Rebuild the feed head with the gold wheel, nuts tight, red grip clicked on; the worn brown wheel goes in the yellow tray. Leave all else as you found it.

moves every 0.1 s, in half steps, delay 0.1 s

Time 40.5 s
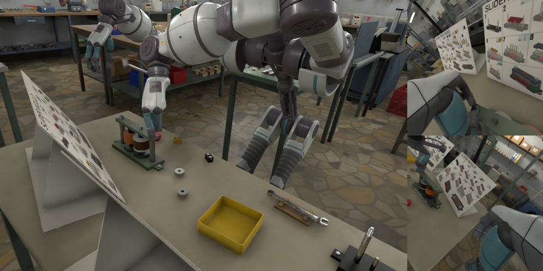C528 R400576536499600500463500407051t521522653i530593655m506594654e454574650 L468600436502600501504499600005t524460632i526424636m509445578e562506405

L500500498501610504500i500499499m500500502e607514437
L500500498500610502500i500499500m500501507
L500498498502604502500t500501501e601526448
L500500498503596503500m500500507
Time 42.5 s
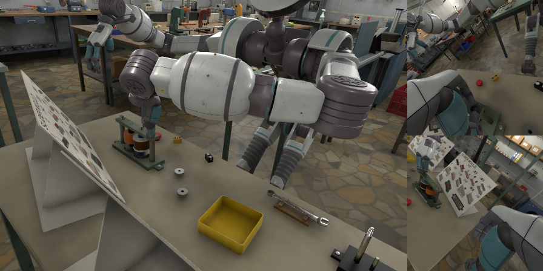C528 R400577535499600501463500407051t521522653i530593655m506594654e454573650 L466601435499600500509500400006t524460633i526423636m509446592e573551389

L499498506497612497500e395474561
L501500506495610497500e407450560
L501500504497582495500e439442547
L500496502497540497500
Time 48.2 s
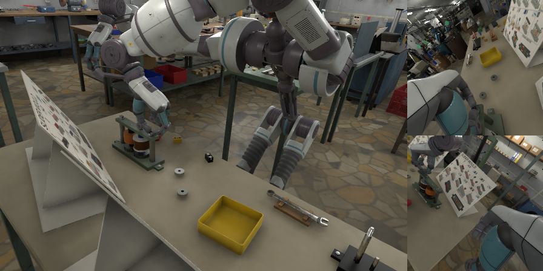C528 R400576535498600501463500407051t521522653i530593655m506594654e454573650 L467600436500600500407500536000t524456632i527428635m509444578e538491437

L500502500t501500500i501500500
Lt500501500i500499500
hold
Lt500501500i499499500
Lt500501500i499499500
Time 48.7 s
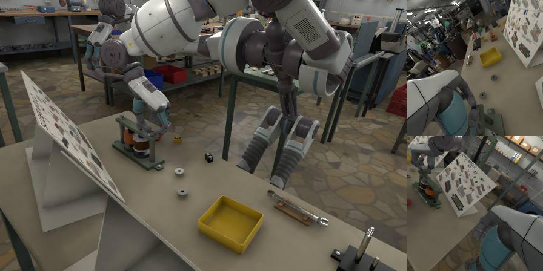C528 R400576535499600501463500407051t521522653i530593655m506594654e454573650 L467600436500600500407500537002t524457632i527426636m509444578e538491436

Lt500503500i499497500
Lt501504500i500497499
Li500498500
Lt500501500i500499500m500501506
L500500500500524500500m500503509e509504484
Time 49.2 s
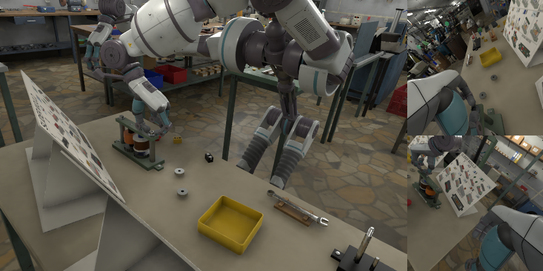C528 R400576535499600501463500407051t521522653i530593655m506594654e454573650 L468600436500600500407500537007t525461632i527424635m509444578e538491436

L502500500500568500500t500499501m500501510e529526440
L503500497500598500500m500500507e549540411
L503500495500608500500m500499505e562544404
L503498495500610502500m500500504e570538410
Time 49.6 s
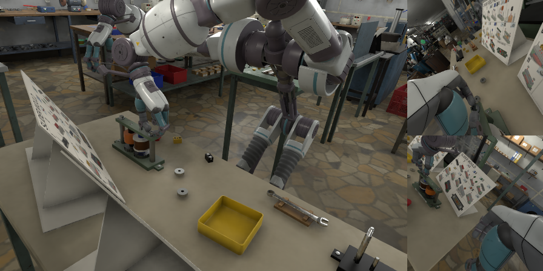C528 R400576535499600500463500407051t521522653i530593655m506594654e454573650 L468600436501600501438500578005t524460633i526423635m509446590e547498421

L502500498500610502500e580542410
L500498498500610502500
L502500498500610502500
L502498498501612504500e605506437
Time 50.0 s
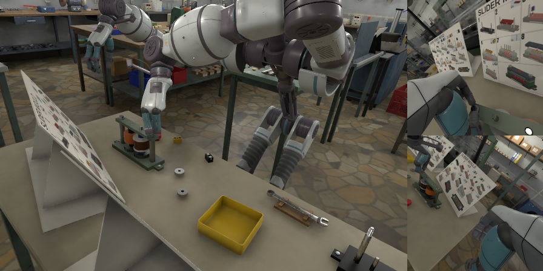C528 R400576535499600500463500407051t521522653i530593655m506594654e454574650 L468600436502600500514499599005t524460633i526423635m509446593e564504405

L501500496501612504500e608512441
L499498496501606504500
L499500496502598502500e595530450
L499500496504592501500
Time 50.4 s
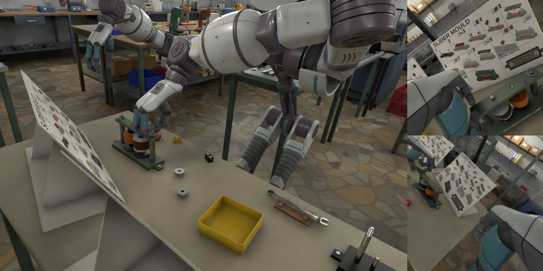C528 R400576535498600500463500407051t521522653i530593655m506594654e454574650 L468600435502600499580499560005t524460633i526423635m509446593e584507394

L497498497503582503500e561526472
L498498498503572503500
L498498498504564501500
L497500497504560501500
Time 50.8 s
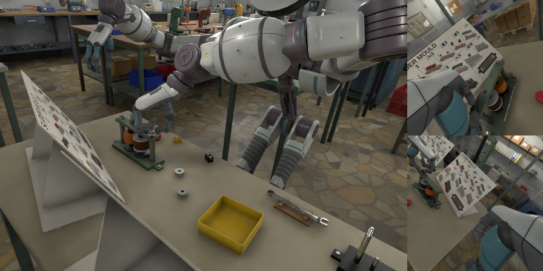C528 R400576535498600501463500407051t521522653i530593655m506594654e454573650 L468600435501600499599499512005t524460633i526423635m509446593e592511390

L496500499502558502500
L498502498502558500500e503568479
L498500498502560500500
L498502498502564500500
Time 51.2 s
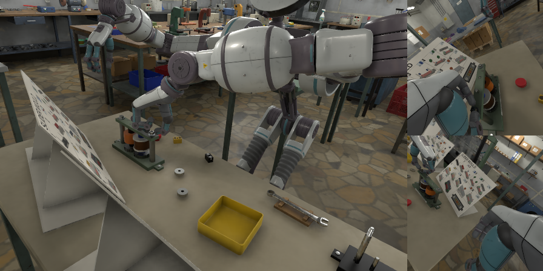C528 R400576535498600501463500407051t521522653i530593655m506594654e454573650 L467600435500600499595499469005t524460633i526423635m509446593e594520387

L496500499502568500500
L496502501503572497500e459568499
L497502503502582498500
L497500503502590498500e422554518
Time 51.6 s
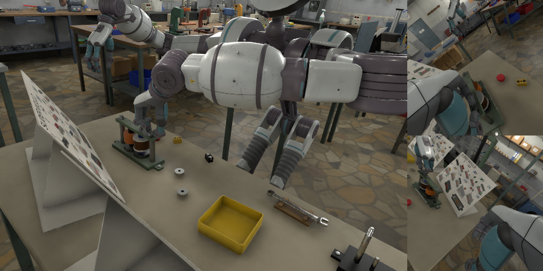C528 R400576535498600501463500407051t521522653i530593655m506594654e454573650 L467600435500600499569500428005t524460633i526423635m509446593e589537384

L497502503502600498500e406540530
L497500503500606498500
L497498507499610496500e386514550
L499502506499610494500e388500558
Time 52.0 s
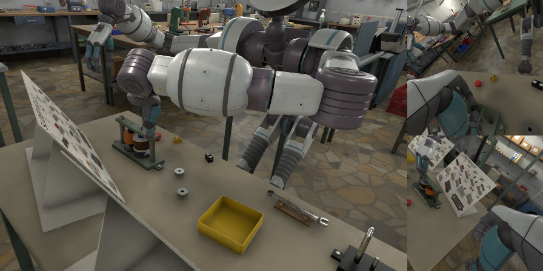C528 R400576535498600501463500407051t521522653i530593655m506594654e454573650 L466600435498600500494500400005t525460633i526423635m509446593e566547392

L499500504497610497500
L499496506497608497500e411466559
L503502505497574495500e442460542
L500496502497532497500
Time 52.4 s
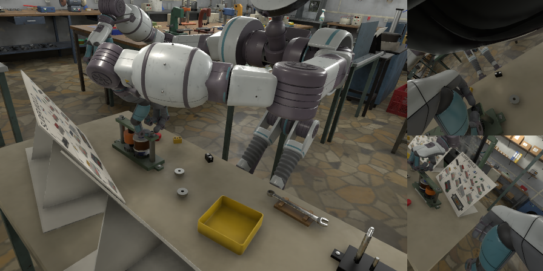C528 R400576535498600501463500407051t521522653i530593655m506594654e454573650 L466601436498600502431500428005t525460633i526423635m509446593e552545401

L500498498
R502498498
hold
hold
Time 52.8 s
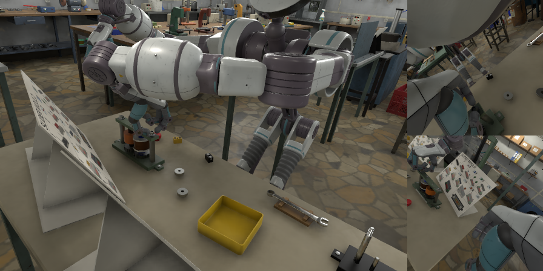C528 R400576535498600501463500407051t521522653i530593655m506594654e454574650 L467600436500600501422500438005t525460633i526423635m509446593e549542403

Lt499498500i500503500
Lt500495500i501505500
hold
Lt500496500i500505500
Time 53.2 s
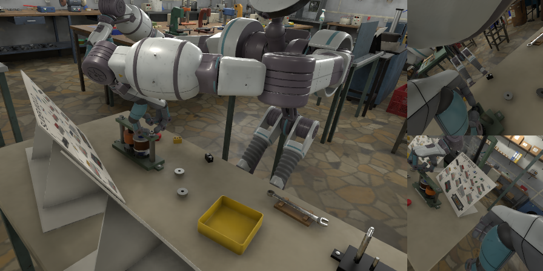C528 R400576535499600501463500407051t521522653i530593655m506594654e454574650 L466600436500600500422500438001t524457633i527426636m509446593e549542403

Lt500500499i500501499
Lt501498498i501503498m500500497
Lt501496497i501505497m500501496
Lt501495497
Lt501495498i501506498m500500496
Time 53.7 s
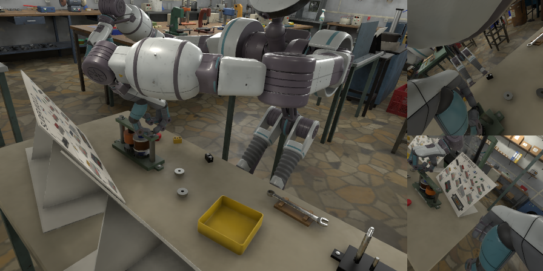C528 R400576535499600501463500407051t521522653i530593655m506594654e454574650 L466600436500600500422500438000t524456632i527428635m509446590e549542403

Lm500500496
L500500500500482500500m500500496e509494494
L500502498498440500500i501506497m500500496
L499502496500404500500m500500496e571506453
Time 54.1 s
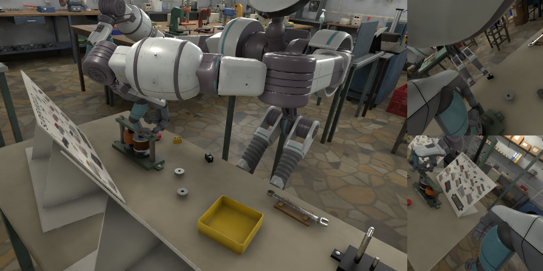C528 R400576535498600501463500407051t521522653i530593655m506594654e454573650 L466600436500600500429500430000t524456632i528428636m509446585e552541401

L501504494502388502500e592500444
L501502494502386502500t501494498m500499497
L501502496503386503500e613484448
L503504495503388503500
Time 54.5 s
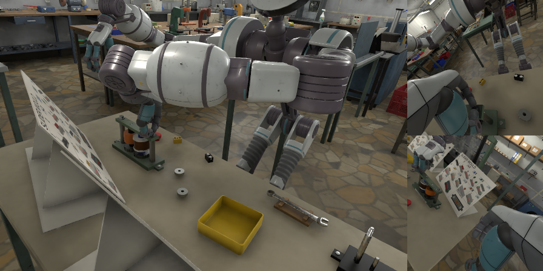C528 R400576535498600500463500407051t521522653i530593655m506594654e454573650 L466600435501600498490498400000t524456632i527428635m509446581e566540393

Re498498500 L503502497503396503500t501495499m500499498e603460466
L503502497503406505500
L504502499501414506500e572432492
L504502501501422504500e549412507
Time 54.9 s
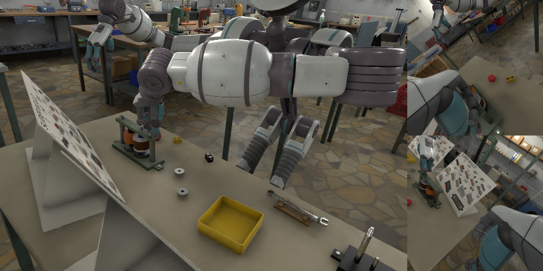C528 R400577535499600501463500407051t521522653i530593655m506594654e454573650 L466600435502600499562498422000t524455632i527428635m509444579e586532386

L504502501501432504500
L504502501501438504500e515400529
L502502502501444504500
L502502502500448502500
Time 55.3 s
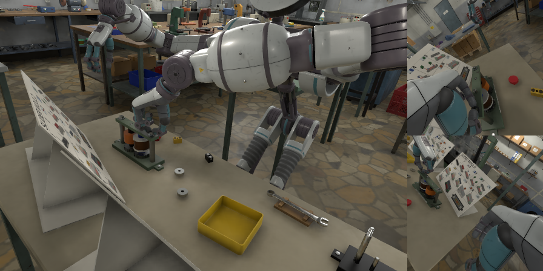C528 R400576535499600501463500407051t521522653i530593655m506594654e454573650 L467600434501600500595499468000t523455632i527428636m509444578e592507392

L505504503500450500500e493452524
L503504503498450500500e498500500
L502504502498446502500e498540482
L502502502498436502500e488562476
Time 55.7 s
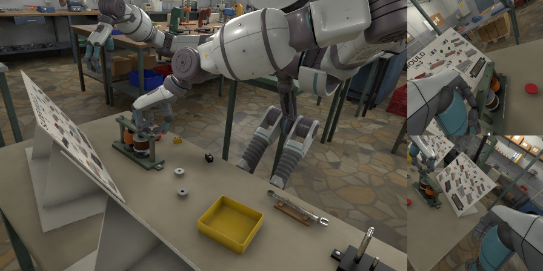C528 R400576535499600501463500407051t521522653i530593655m506594654e454573650 L467600435501600500600499500000t523455632i527428636m509444578e592502394

L503502503500424500500
L503502503500412500500
L501502506498404500500e420478537
L501502506496396499500e401470551
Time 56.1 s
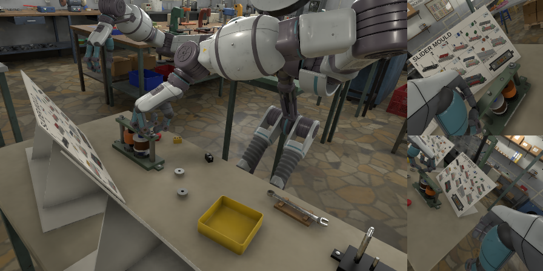C528 R400576535498600501463500407051t521522653i530593655m506594654e454573650 L468600435500600502586499552000t524455632i527428636m509444578e586509393

L501504506498390498500e389478560
L499504506498386498500e389488562
L499504506497386497500
L499504504497386495500e399512560
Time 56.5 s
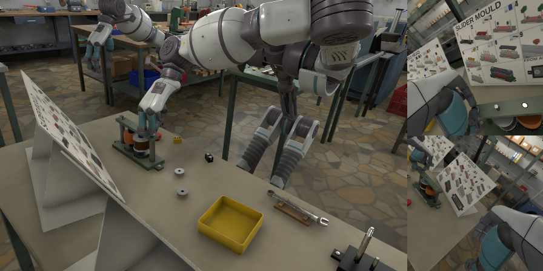C528 R400576535498600501463500407051t521522653i530593655m506594654e454573650 L468600435499600502513498599000t523455632i527428636m509444578e561505406

L499504504497386497500e410502564
L497504505497386497500
L497504505499394496500t503496499i501507496e439510547
L498504502499418496500e455480553
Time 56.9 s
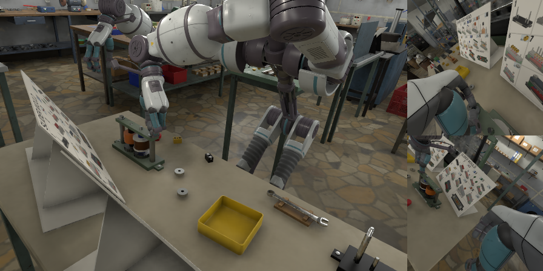C528 R400576535498600501463500407051t521522653i530593655m506594654e454572650 L468600436498600501443498582000t524455632i527428636m509444578e549507414

L499504504499442496500e459432583
L498504502501452496500e459408610
L498502500500462498500e465426600
hold
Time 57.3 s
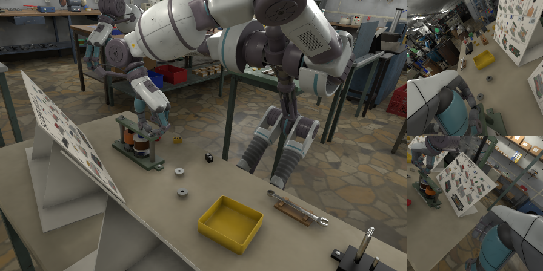C528 R400576535498600501463500407051t521522653i530593655m506594654e454573650 L468600437500600501409500541000t525456632i527428635m509444578e539492435

hold
L500502498502500500500
hold
Lt500497500i500504498
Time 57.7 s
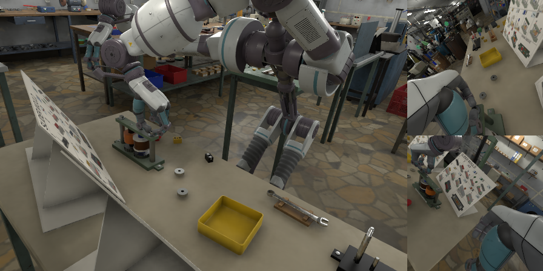C528 R400576535498600501463500407051t521522653i530593655m506594654e454573650 L468600436500600501407499537000t525456632i527428635m509444578e538491436

Lt500499500i500501500
Lt500501500i500499500
hold
Lt501502500i500499500
Li500499500
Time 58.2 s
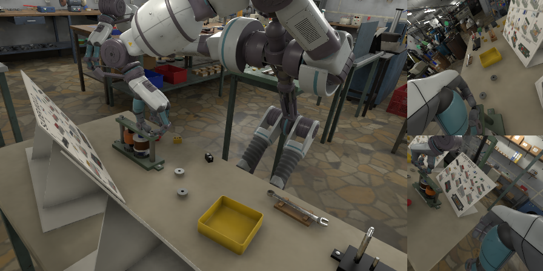C528 R400576535498600501463500407051t521522653i530593655m506594654e454573650 L468600436500600501407499537001t524457632i527427635m509444578e538491436

Lt501503500i500497500
hold
Lm500500501
Lt499500501m500501506
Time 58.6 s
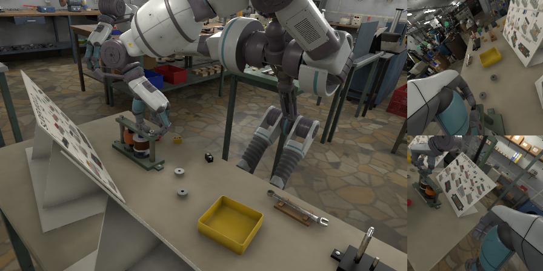C528 R400576535499600501463500407051t521522653i530593655m506594654e454573650 L467600436500600501407500537005t526460632i527424635m509444578e538491436

L502500500500520500500m500502509e508502488
L502500500500562498500t499500501m500502509e528524444
L503500497500596500500m500500507e548538413
L503500495500608502500m500499505e560544404
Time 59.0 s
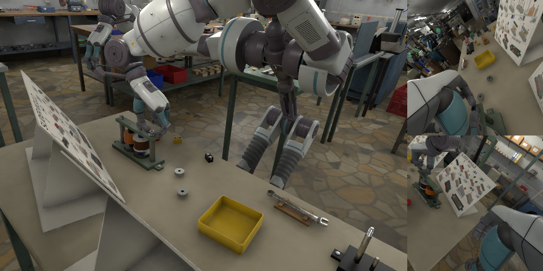C528 R400576536499600500463500407051t521522653i530593655m506594654e454573650 L468600437501600501422500563004t525460633i527424635m509447588e543496426

L503500495500610502500e570538410
L502500498498610502500m500500502e578542410
L500498498498610502500
L500498498500610502500
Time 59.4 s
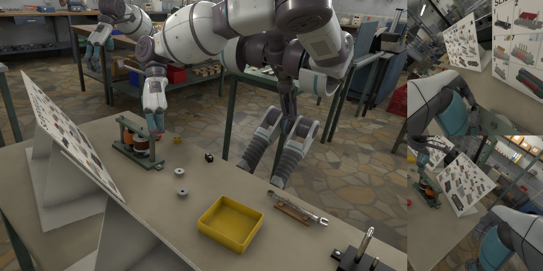C528 R400576535499600500463500407051t521522653i530593655m506594654e454573650 L468600436501600500492500600005t525460633i527424635m509446592e559503409

L500498498500612502500e604508435
L501500496503612503500e611518436
L501500496503608503500e609524440
L499500496503600503500
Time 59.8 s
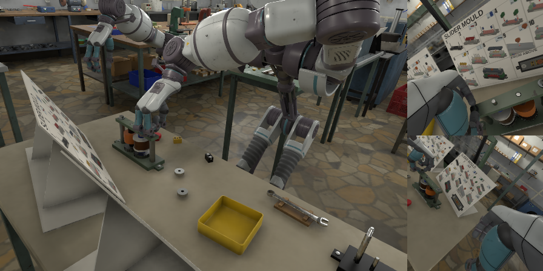C528 R400576535499600500463500407051t521522653i530593655m506594654e454573650 L468600435502600500559499581005t525460633i527424635m509446593e574505399

L499498496502592502500e581528461
L497498497502580502500
L498498498503572503500
L498500498505566503500e533526482
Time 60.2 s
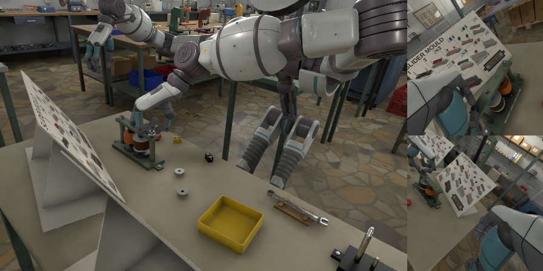C528 R400576535499600501463500407051t521522653i530593655m506594654e454573650 L468600435501600499598499520005t525460633i527424635m509446593e592511390

L497500497504560501500
L496500499502558502500
L496500499502558500500e507572476
L497500497502558500500
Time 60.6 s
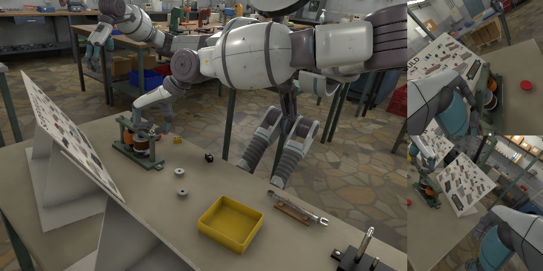C528 R400576535498600501463500407051t521522653i530593655m506594654e454573650 L467600435500600499597500475005t525460633i527424635m509446593e595520387

L498502498502562500500
L498502500502568500500e475578489
Re500504498 L498502500502572498500
L496500501502580498500e444564507
